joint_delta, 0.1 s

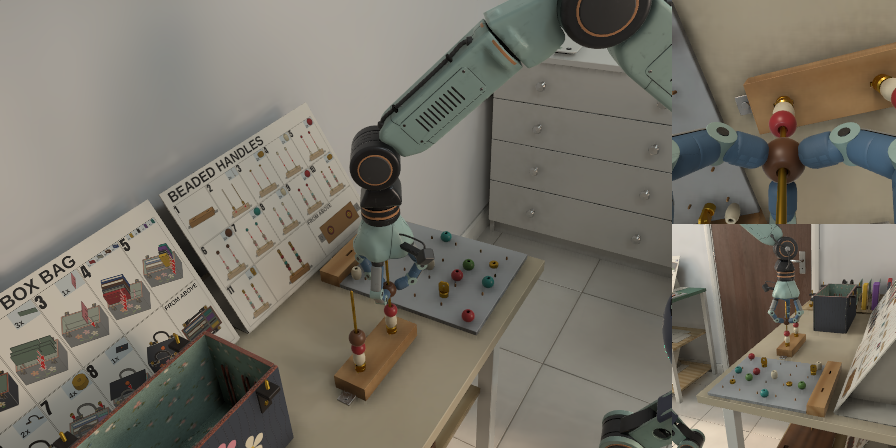R joints -16 33 91 -3 49 -15, 506 145 920, -2 0 -100, 84 54 -2, 21, tips 0 -19 132, 16 9 132, -16 8 132. Torso joints 270. Base. Camera 232 906 1610, 35 -75 -56, -93 -36 -10

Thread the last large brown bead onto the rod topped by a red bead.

R500508505499484501485t500502499i498499499m503499499 B500500500
